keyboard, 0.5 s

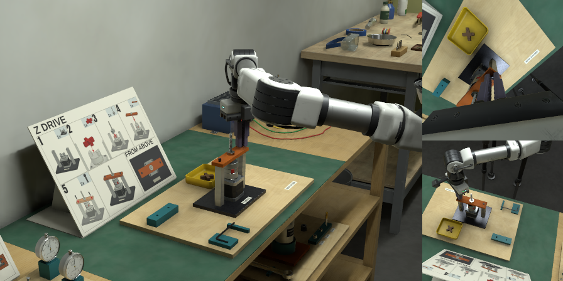R 84 598 1589, 0 100 1, 92 0 39, 7. Base. Camera 761, 0 35 94, 100 0 0

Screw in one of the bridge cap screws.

> e64 j1 x7
